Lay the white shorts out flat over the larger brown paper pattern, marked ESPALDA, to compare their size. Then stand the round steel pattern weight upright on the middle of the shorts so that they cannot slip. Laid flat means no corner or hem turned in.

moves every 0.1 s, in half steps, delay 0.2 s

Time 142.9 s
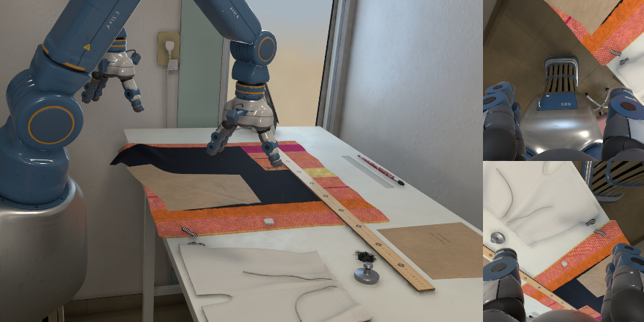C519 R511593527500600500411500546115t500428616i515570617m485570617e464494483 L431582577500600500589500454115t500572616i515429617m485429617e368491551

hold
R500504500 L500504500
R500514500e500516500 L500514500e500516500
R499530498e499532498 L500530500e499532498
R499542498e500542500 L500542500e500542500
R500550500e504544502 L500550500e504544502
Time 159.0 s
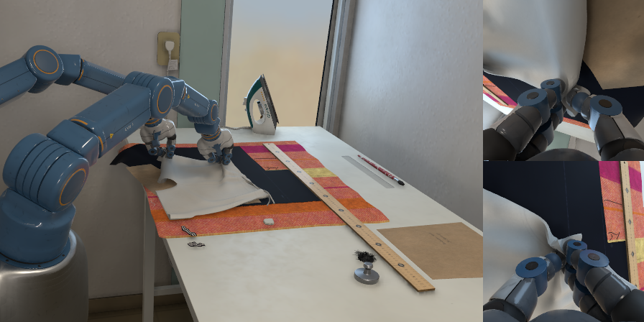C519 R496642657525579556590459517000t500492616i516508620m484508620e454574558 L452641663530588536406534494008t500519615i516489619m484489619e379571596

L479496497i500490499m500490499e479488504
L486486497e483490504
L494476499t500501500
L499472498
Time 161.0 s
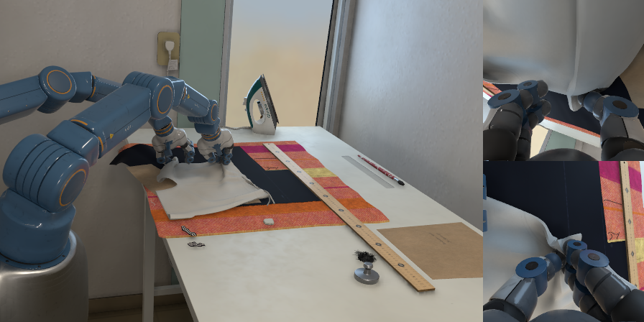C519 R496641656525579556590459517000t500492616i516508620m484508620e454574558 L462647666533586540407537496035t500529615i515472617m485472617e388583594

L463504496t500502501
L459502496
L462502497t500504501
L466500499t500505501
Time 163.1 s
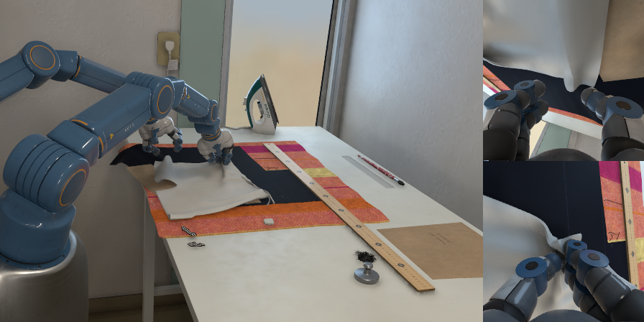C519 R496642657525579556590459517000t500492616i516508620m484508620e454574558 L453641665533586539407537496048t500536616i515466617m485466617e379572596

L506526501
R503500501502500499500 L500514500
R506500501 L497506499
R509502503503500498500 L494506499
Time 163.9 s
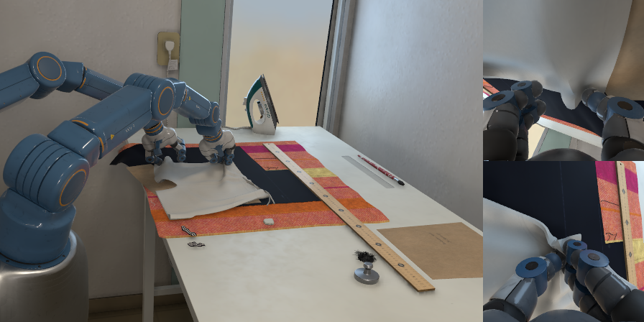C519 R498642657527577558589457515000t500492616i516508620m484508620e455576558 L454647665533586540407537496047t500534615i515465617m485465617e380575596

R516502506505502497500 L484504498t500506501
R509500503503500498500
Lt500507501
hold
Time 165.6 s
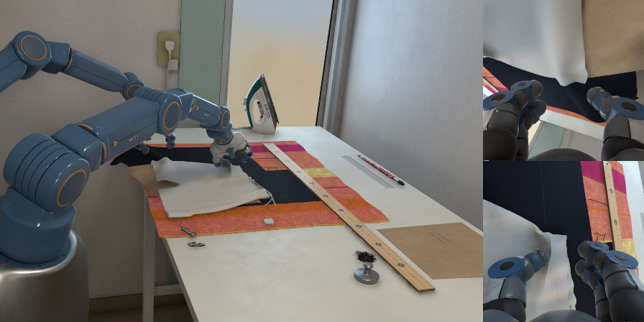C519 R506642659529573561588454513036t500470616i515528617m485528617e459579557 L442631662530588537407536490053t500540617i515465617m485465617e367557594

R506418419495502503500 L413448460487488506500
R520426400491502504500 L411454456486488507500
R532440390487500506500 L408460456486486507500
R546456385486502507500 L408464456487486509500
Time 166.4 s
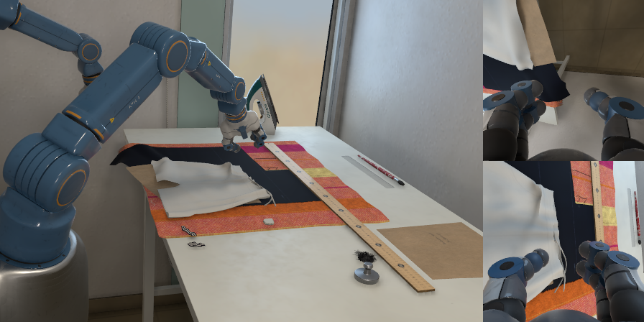C519 R516618620526582551591461516036t500470616i515529617m485528617e467542529 L404611644515596525408523467050t500537616i515465617m485465617e341533579

R567500388484504508500 L430480467490490507500
R568504387484502508500 L447486475492492506500
R570508388484502508500 L462490482493494504500
R568510389484502508500 L480494492
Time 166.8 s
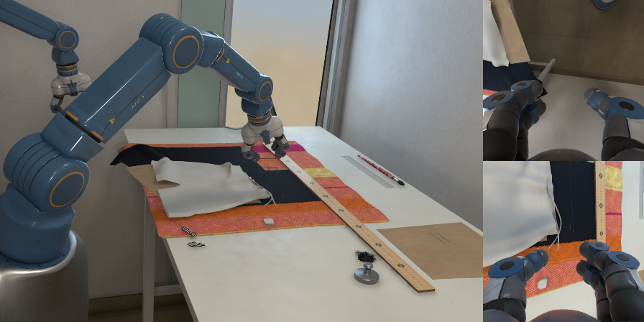C519 R530617595521589540593469518036t500470616i515529617m485528617e474539516 L387607636508598518411515458050t500537616i515465617m485465617e334528571

R568512389483504507500 L493498497
R568512389484504506500
R569512391486504507500 L500500500
R569516391484502508500
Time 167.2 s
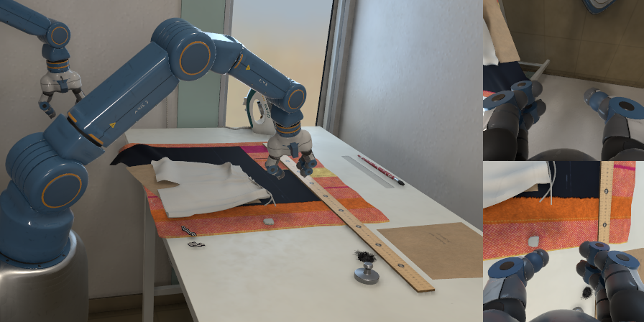C519 R545619570517594529595477520036t500470616i515529617m485529617e480542509 L383606635506598516411513456050t500537616i515465617m485465617e333527570

R566520391483502507500
R566522391484504506500
R567524392484504506500
R565528396484502506500
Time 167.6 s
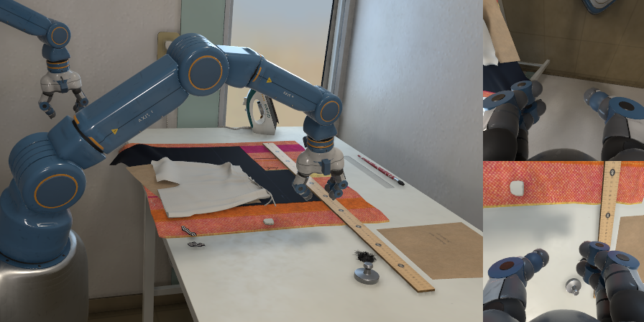C519 R560623546512598517597485520036t500470616i515529617m485529617e488549504 L384606635506599516411513456050t500537616i515465617m485465617e333527570

R559530405484502506500
R551526418487504506500
R541524432491502504500
R529520449494502502500
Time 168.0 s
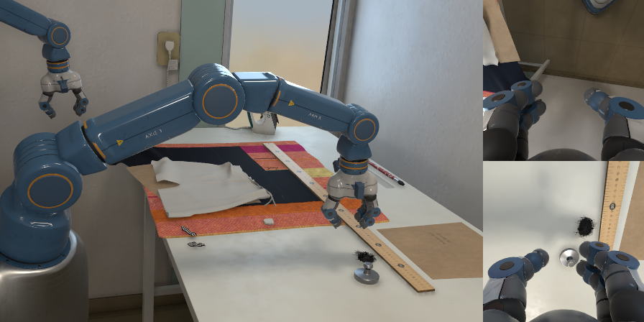C519 R574629524507600506598492519036t500470616i515529617m485529617e497565501 L384606635506598516411513456050t500537616i515465617m485465617e333527570

R521514467496502501500
R510506483
R504502495497500499500
R500498500
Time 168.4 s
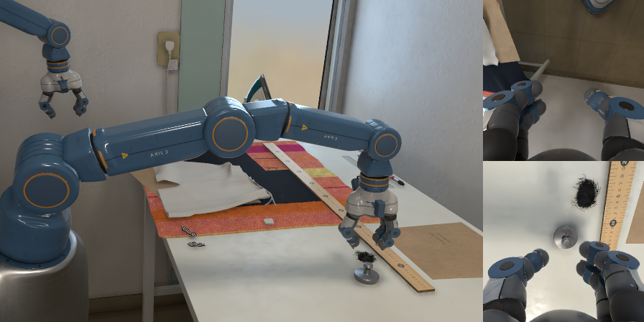C519 R580633514505600502598495518036t500470616i515529617m485529617e501575499 L384606635506598516411513456050t500537616i515465617m485465617e333527570

hold
hold
R503518501t500502500i500498500m500498500
R504540502501500497500t500503499m500498499
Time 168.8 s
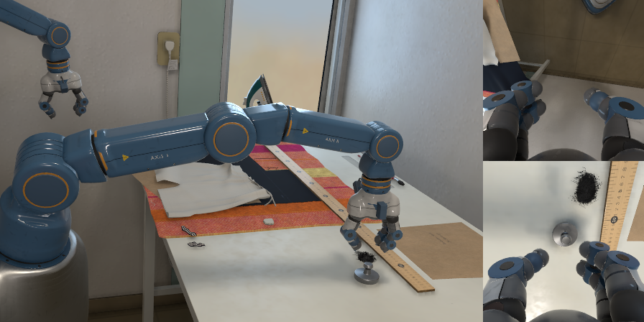C519 R580633514505600501598495518036t500470616i515529617m485529617e501575499 L384606635506598516411513456050t500537616i515465617m485465617e333527570

R501554502t500502500m500498500
R501554502t500502499i500498499m500498499
R500546500502500499500t500500501i500499500m500499500
R500532500
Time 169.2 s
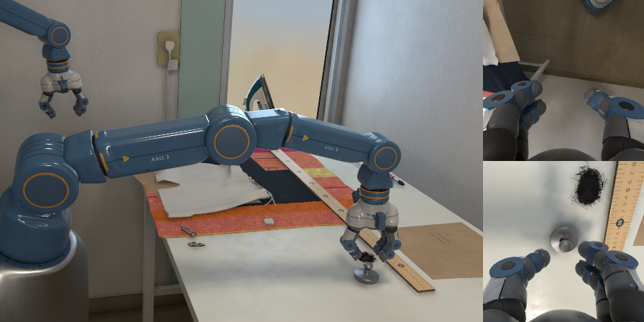C519 R580642514506600501598494518032t500472616i515527617m485527617e502578499 L384606635506599516411513456050t500537616i515465617m485465617e333527570

R500516500
hold
hold
Rt500504499i500497500m500498500
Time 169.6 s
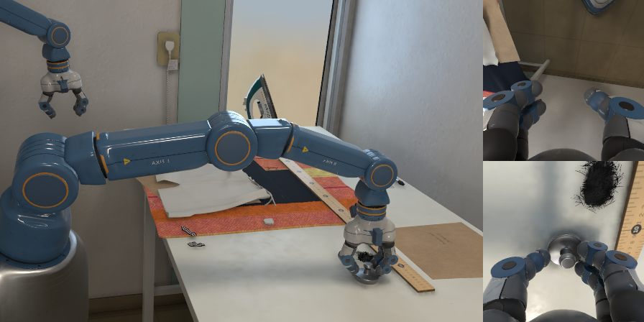C519 R581648515507600502598493518032t500472616i515526617m485526617e502580499 L384606635506598516411513456050t500537616i515465617m485465617e333527570

Rt500510499i500492500m500493500
Rt500512499i500488500m500489500
Rt500504500i500497500m500496500
Rt500504498i500496498m500497498
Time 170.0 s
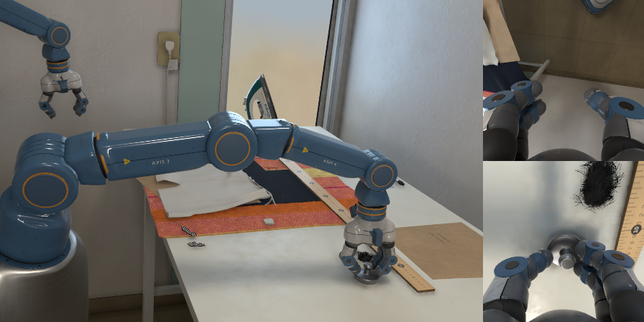C519 R581648515507600502598493518020t500479616i515521618m485522617e502580499 L384606635506598516411513456050t500537616i515465617m485465617e333527570

Rt500507497i500494497m500494498
Rt500509495i500492496m500493497
Rt500506497i500494497m500495498
Rt500503499i499497499m500498499
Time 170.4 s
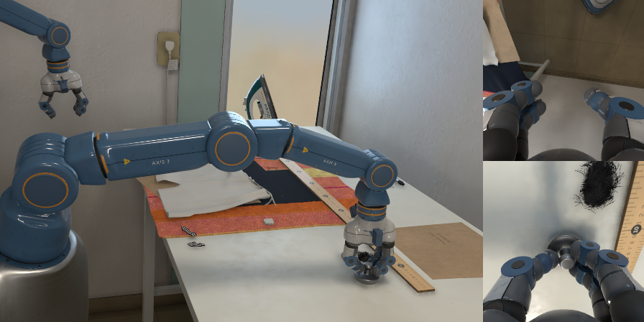C519 R581648515507600501598493518009t500485614i516516616m485516616e502580499 L384606635506599516411513456050t500537616i515465617m485465617e333527570

hold
Rm501499500
Ri498497499
Ri498496498m502498499
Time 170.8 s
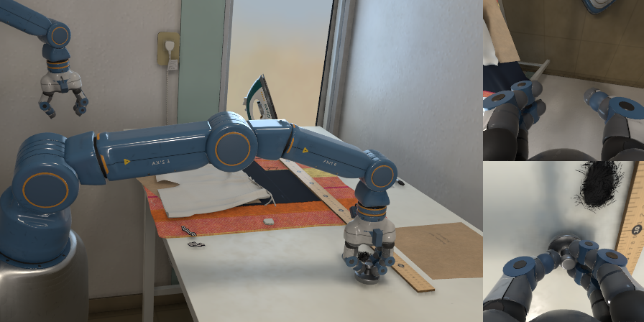C519 R581648515507600502598493518008t500485614i516516616m484516616e502580499 L384606635506598516411513456050t500537616i515465617m485465617e333527570

hold
R499496498
R499490498
R500480500
R500468500i497496498
R499456498t500504498m502497499
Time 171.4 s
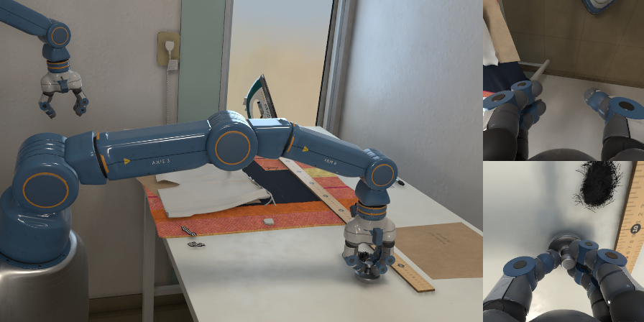C519 R581647514507600502598493518008t500485614i516516616m484516616e502579499 L384606635506599516411513456050t500537616i515465617m485465617e333527570

R499454498i497495498
R500458500t500505497m502496498
R498466501i497494497
R498474501t500506497m502496498
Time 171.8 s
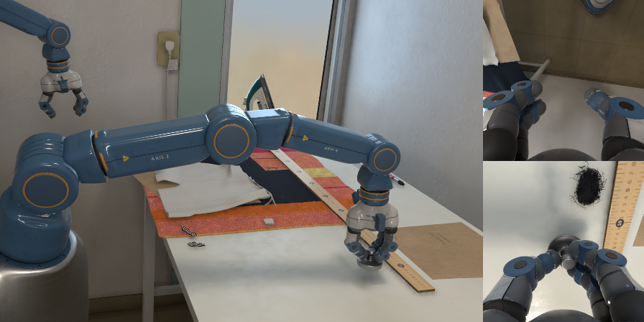C519 R581637514507600502598493518008t500485614i516516616m484515616e501576499 L384606635506598516411513456050t500537616i515465617m485465617e333527570

R500484500
hold
R499498498t500505497
Rm503495498
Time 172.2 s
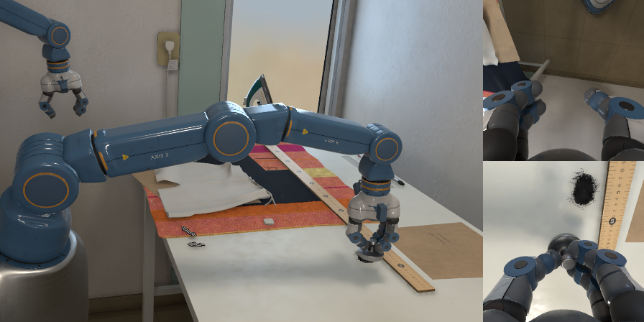C519 R581634514507600501598493518007t500486614i516515616m484515616e501575499 L384606635506599516411513456050t500537616i515465617m485465617e333527570

hold
hold
hold
R483488518500494500500
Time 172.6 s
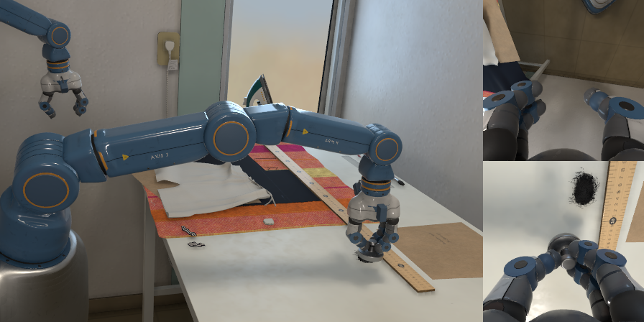C519 R581634514507600501598493518007t500486614i516515616m485515616e501575499 L384606635506599516411513456050t500537616i515465617m485465617e333527570

R465478541500490500500
R444470564502484499500
R429472581502480499500i496494497
R422476588502478499500
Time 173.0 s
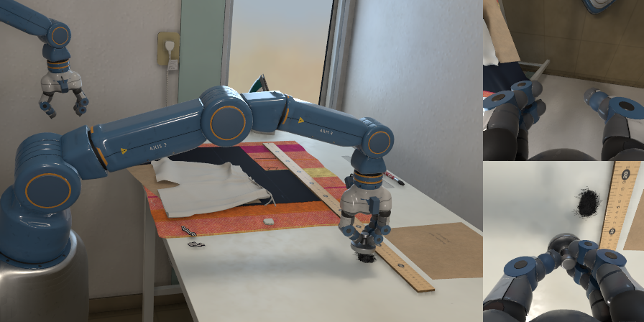C519 R572630525507600503596493527007t500486614i516515616m485515616e496563501 L384606635506599516411513456050t500537616i515465617m485465617e333527570

R420480592502478499500
R418482593502476499500
R417486592503476501500e465462516
R419490591503478501500e471470517
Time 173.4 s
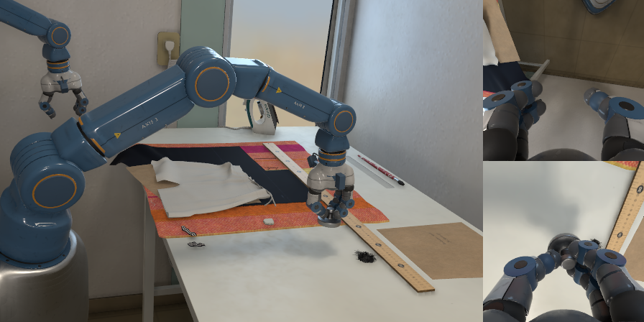C519 R556627543507600505590491542007t500486614i516515616m485515616e487549507 L384606635506599516411513456050t500537616i515465617m485465617e333527570

R419492591502478499500
R418492593503476498500
R417496592502476499500
R419496591502476499500
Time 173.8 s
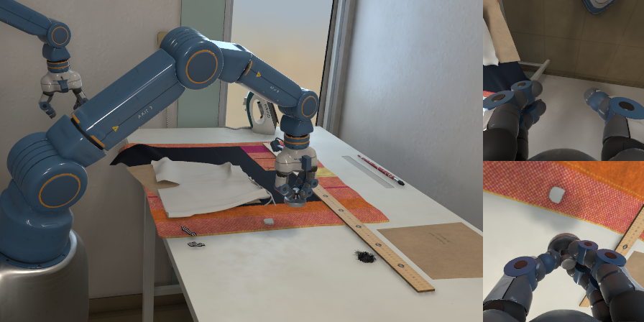C519 R538626564507599508582490557007t500486614i516515616m485515616e480543512 L384606635506599516411513456050t500537616i515465617m485465617e333527570

R419498591502476499500
R418498593503478498500
R418500593503478498500
R417502592503476498500i495494497m504495497
